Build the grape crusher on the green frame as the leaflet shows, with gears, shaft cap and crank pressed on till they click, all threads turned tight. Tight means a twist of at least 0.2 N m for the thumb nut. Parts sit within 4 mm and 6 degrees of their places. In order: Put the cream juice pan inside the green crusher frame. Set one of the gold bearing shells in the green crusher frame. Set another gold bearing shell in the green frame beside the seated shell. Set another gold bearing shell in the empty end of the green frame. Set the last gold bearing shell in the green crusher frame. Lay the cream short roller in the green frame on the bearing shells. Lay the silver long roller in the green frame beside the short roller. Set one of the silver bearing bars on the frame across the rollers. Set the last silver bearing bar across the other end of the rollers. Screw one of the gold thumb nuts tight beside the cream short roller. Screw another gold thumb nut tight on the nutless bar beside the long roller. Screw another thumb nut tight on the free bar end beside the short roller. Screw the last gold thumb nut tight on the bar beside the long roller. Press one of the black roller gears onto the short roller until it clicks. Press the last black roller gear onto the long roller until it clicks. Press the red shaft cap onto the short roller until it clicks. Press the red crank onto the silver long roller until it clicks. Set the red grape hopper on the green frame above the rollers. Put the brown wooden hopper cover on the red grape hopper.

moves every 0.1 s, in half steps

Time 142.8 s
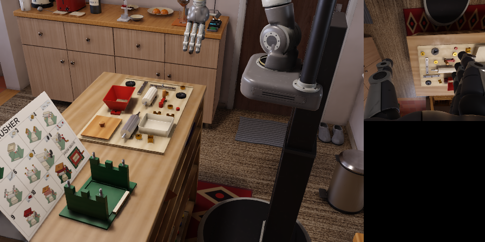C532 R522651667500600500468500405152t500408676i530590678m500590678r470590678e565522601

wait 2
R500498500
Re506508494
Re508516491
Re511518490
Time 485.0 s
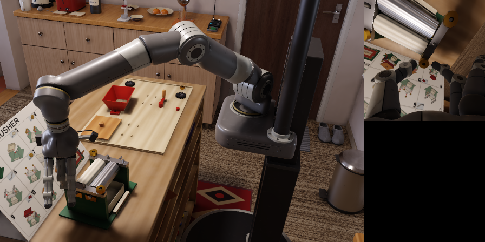C532 R419684456500600500523500403036t500469676i530622659m500529678r470625657e505592498

R502500501500394500500
R503502499500400500500
R502504501500416500500
R499506502500436500500
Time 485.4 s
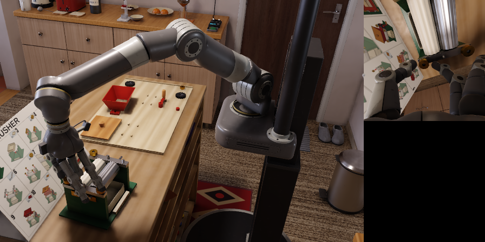C532 R419685456500600500581500441036t500469676i530622659m500529678r470625657e503592502

R499504502500468500500
R500502500500492500500
hold
hold
R502498501t500505500i500503498m500494500
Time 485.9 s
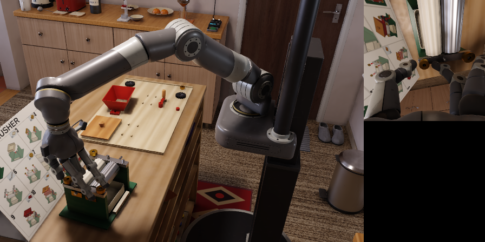C532 R419685456500600500586500449036t500469676i530622659m500529678r470625657e502592503

R503496502
Rt500505500m500494500
Rt500505500m500494500
Rt500505500m500494500
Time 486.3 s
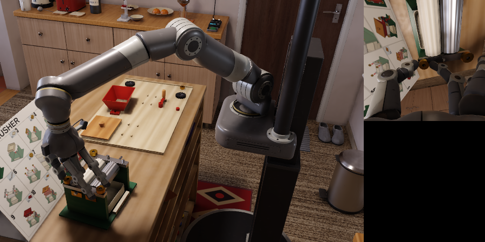C532 R419685456500600500586500448026t500474676i530624657m500523678r470625657e503591503

Rt500502500m500494500
Rt500504498i500499501m500493497r500499501
Rt500511496i500494505m500482492r500494505
Rt500518493i500493506m500473487r500493506
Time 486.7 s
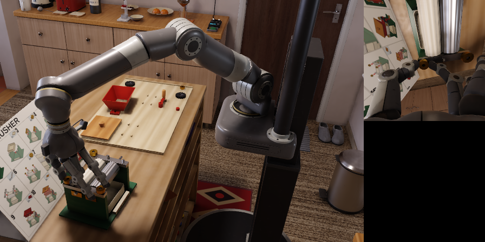C532 R419685456500600500586500448020t500476676i530623658m500519678r470623658e503591503

Rt500519493i500492506m500472487r500492506
Rt500519493i500492506m500472487r500492506
Ri500492506r500492506
Ri500507495r500508494
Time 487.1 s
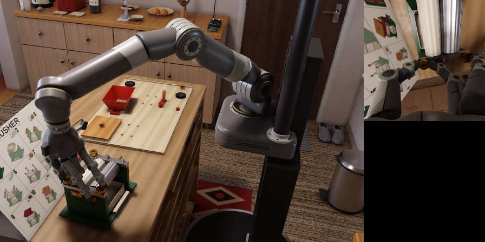C532 R419685456500600500586500448019t500477675i530613666m500519678r470613667e503591503

Ri500510492
Ri500510492
Ri500506494r500504496
Ri500504496r500504496
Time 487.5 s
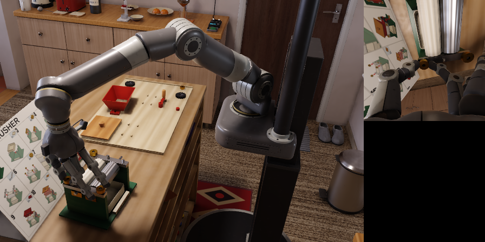C532 R419685456500600500586500448019t500477675i530624658m500519678r470623659e503591503

hold
Rr500504496
hold
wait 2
R501498498500528500500
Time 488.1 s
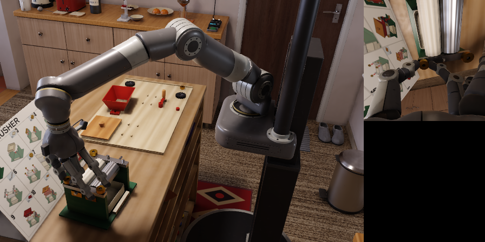C532 R419685456500600500584500446019t500477675i530626655m500519678r470622659e503591503

R501498498500560500500
R501498498500584500500
R499498497500598500500e514506473
R499498497500604500500
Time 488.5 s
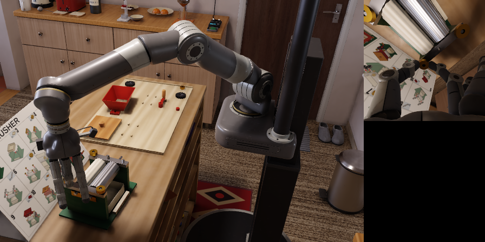C532 R419685456500600500531500405019t500477675i530626655m500519678r470622659e505592500

R499498497500606500500
R498498499500606500500
R497498498500606500500
R497500498500606500500e511514474
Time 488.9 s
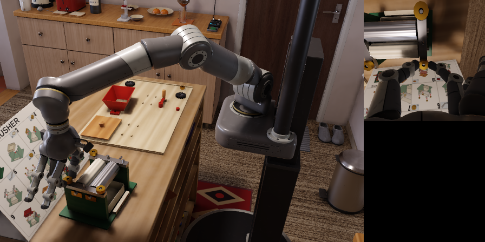C532 R419685456500600500451500413019t500476676i530626655m500518678r470622659e507594495

R496498500500604500500
R497498501500604500500
R497500501500606500500
R497498501502606501500
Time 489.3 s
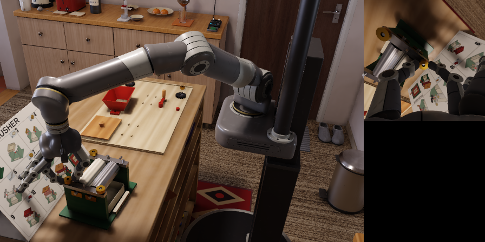C532 R418685456501600500403501476019t500476676i530626655m500518678r470622659e509597490

R496498502502606501500e511518474
R496500502499606502500
R498498503499604502500
R498498503500604500500
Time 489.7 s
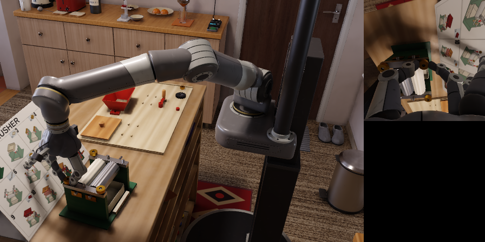C532 R418685456500600500411500546019t500476676i530626655m500518678r470622659e512600485

R498500503500606500500e508524475
R498498503500606500500
R500498504500606500500
R500500504500606500500
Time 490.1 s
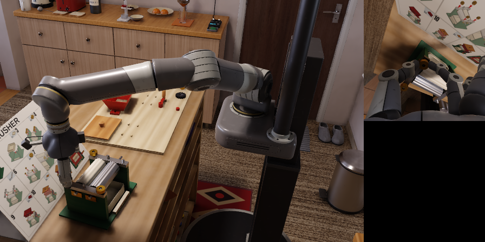C532 R419685457500600499484501599019t500476676i530626655m500518678r470622659e514605480

R501498503502606501500e508530475
R501498503502606501500
R501498503500606500500
R501498503500606500500
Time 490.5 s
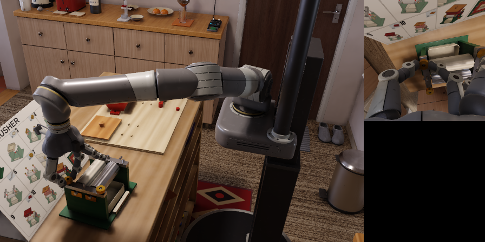C532 R419685457500600500561500579019t500476676i530626655m500518678r470622659e516611475

R501498503500606500500
R501498503500604500500e503536483
R501498503500592500500
R502498501500574500500
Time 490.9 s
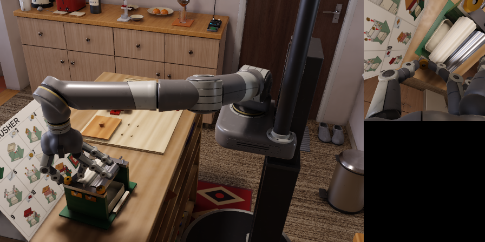C532 R419685456500600500599500517019t500476676i530626655m500518678r470622659e517618471

R501498503500544500500
R501498503500516500500
hold
hold
Rt500511496m500483493r500503498
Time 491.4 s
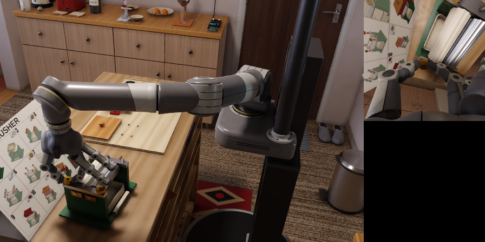C532 R419685456500600500600500503019t500476676i530626655m500518678r470622659e517620470

Rt500502499m500497499r500501500
Rt500499500m500501500
Rt500498500m500502500r500499501
Rt500497500m500503500
Rt500494500m500507500
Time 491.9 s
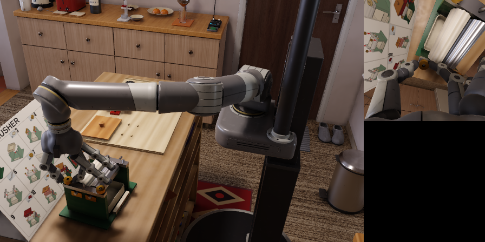C532 R419685457500600500600500503025t500474676i530626655m500522678r470623659e517620470

Rt500493500i500499501m500508500r500501499
Rt500496500m500506500
Rt500499500r500502498
hold
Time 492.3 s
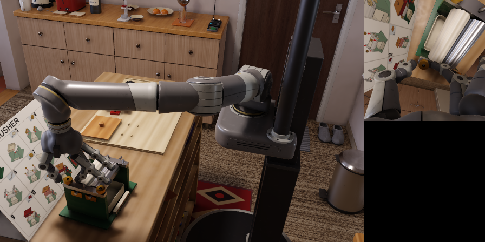C532 R419685457500600500600500504036t500468676i530625656m500528678r470622659e517620470

Rm500502500r500503497
hold
R500498500500490500500r500504497
R499496502500462500500
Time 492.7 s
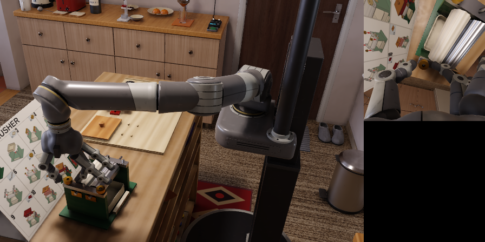C532 R419685457500600500600500507037t500469676i530625656m500529678r470623659e517620470

R499496502500434500500r500502498
R497496501500412500500
R497496501500398500500m500499500e495472516
R500496500500394500500
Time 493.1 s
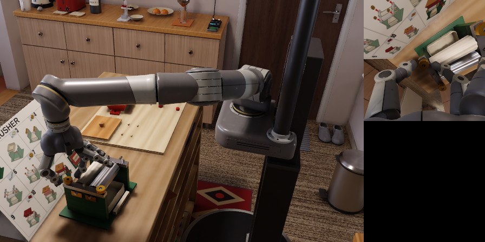C532 R419684457500600500576500565038t500469676i530625656m500529678r470625657e516614474

R500498500500394500500
R500498500500396500500
R497500501500394500500
R498500499500394500500e492478518
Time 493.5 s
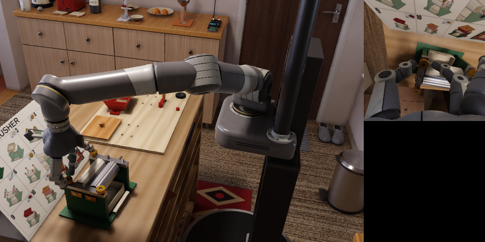C532 R419684457500600500503500600037t500469676i530625656m500529678r470625657e515606478

R500498500500396500500
R501498498500396500500
R500498500500394500500
R499500502500394500500e491482520
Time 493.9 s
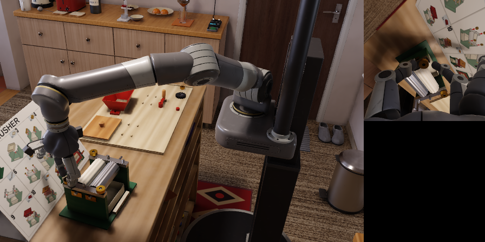C532 R418684456500600500429500570037t500469676i530625656m500529678r470625657e513601483

R500500500500394500500
R501500498500394500500
R500498500500396500500
R500498500500394500500
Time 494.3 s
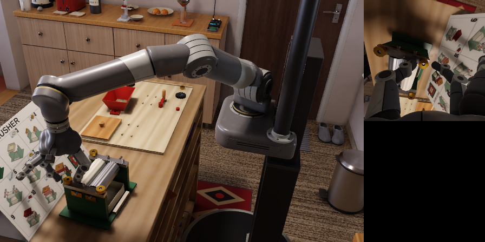C532 R418684456500600500400500506037t500469676i530625656m500529678r470625657e510597488

R500498500500394500500e489490519
R500500500500396500500
R501500498500396500500
R502500501500394500500
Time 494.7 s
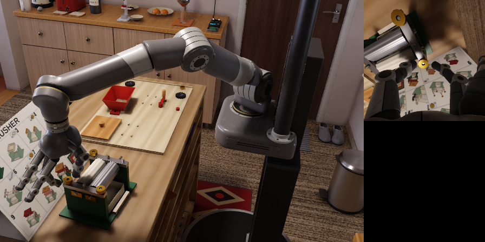C532 R418684456500600500435500424037t500469676i530625656m500529678r470625657e508595493

R502500501500394500500
R501498498500396500500e490494517
R500500500500394500500
R502504501500400500500
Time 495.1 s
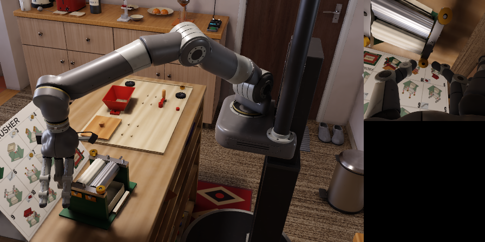C532 R419684456500600500513500401037t500469676i530625656m500529678r470625657e505593498

R502506501500416500500
R502506501500436500500
R500504500500468500500
R500500500500492500500
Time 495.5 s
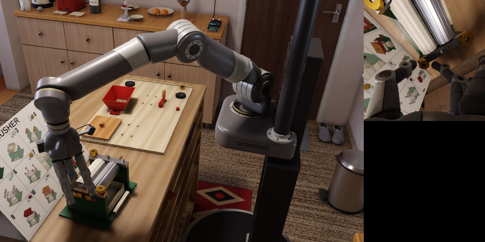C532 R419685456500600500557500418037t500469676i530625656m500529678r470625657e504592501

hold
hold
Rt500505500m500495500
R502498501
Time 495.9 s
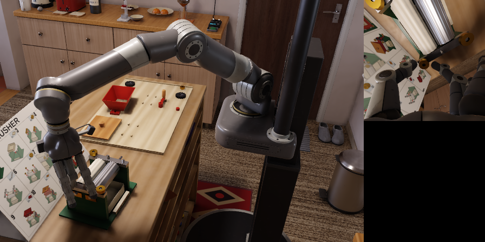C532 R419685456500600500557500418033t500471676i530625656m500526678r470625657e504592501

Rt500505500m500495500
Rt500505500m500495500
Rt500505500m500495500
Rt500501500m500495500
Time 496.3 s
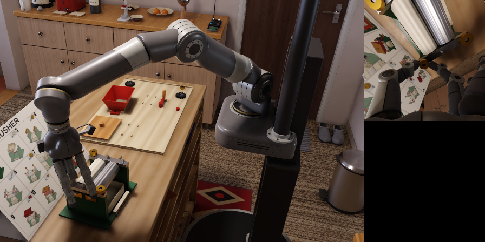C532 R419685456500600500557500418023t500475676i530625656m500521678r470625657e504592501

Rt500501500m500499500
Rt500508497i500496503m500489496r500497503
Rt500516494i500494505m500479491r500493506
Rt500520492i500493506m500472487r500493506
Ri500492506r500492506
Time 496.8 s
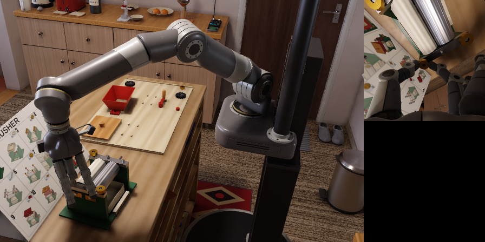C532 R419685456500600500557500418019t500477675i530619661m500519677r470618662e504592501

Rt500519493i500492506r500492506
Ri500506495r500507494
Ri500508494
hold
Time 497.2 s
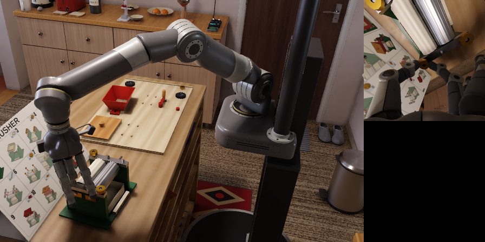C532 R419685456500600500557500418019t500477675i530620660m500519677r470621660e504592501

Ri500505496r500506495
Ri500504496
hold
hold
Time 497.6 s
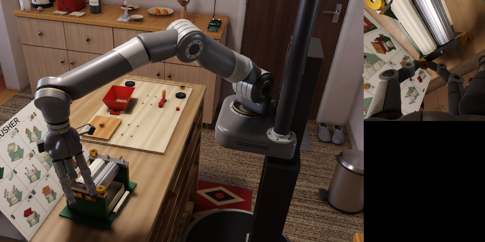C532 R419685456500600500557500418019t500477675i530625656m500519677r470626656e504592501

hold
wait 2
R501498498500530500500
R501498498500562500500
R501498498500584500500e513506475
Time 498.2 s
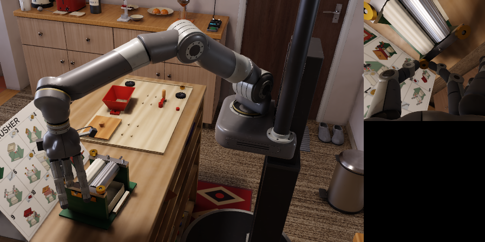C532 R419685456500600500537500407019t500477676i530626655m500519677r470626656e504592500

R501498498500598500500
R499498497500604500500
R499498497500606500500
R498498499500606500500
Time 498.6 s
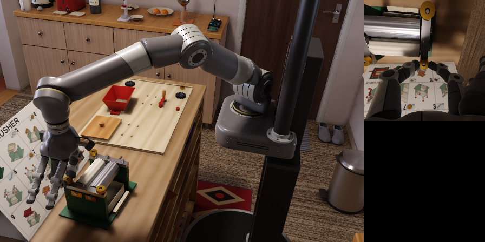C532 R419685456500600500460500408019t500477676i530626655m500519677r470626655e507594495

R498498499500606500500
R498498499500606500500e512516472
R498500499500606500500
R498498499500606500500
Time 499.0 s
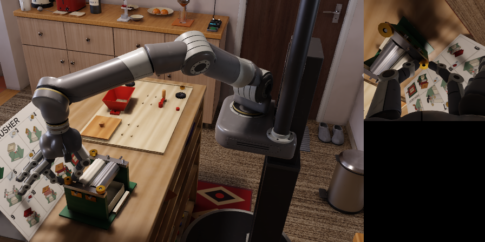C532 R419685456500600500405500468019t500476676i530626655m500519677r470626655e509597489

R497498501500606500500
R497500501500608500500
R497500501500606500500e513520475
R497498501500606500500
